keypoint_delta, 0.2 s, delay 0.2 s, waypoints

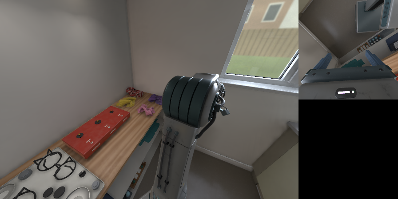R 313 430 440, 0 100 0, -86 0 -51, 110. Base. Camera 711, 0 51 86, 100 0 0

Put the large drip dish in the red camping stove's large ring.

R501501499500499501500499501 B552506635
